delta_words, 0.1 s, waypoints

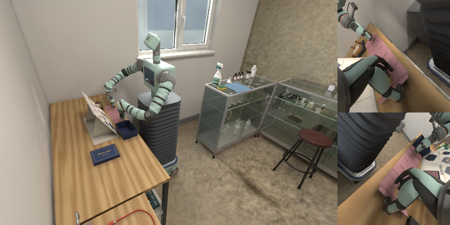R -526 848 1486, -9 99 13, 53 16 -83, 26, tips 14 11 92, 14 62 91, 5 36 61. L -371 848 1248, 9 99 -14, 54 -17 -83, 26, tips 14 -11 92, 14 -63 91, 5 -36 62. Base. Camera 864, 2 51 86, 100 -5 0

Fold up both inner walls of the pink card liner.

R right 10 up 4 near 14 tipnear 5 tipright 3 close 4t500505497i500502500m500500501 L left 8 up 4 away 16 tipaway 5 tipleft 3 close 5t500494498i500498500m500500501 B500500501
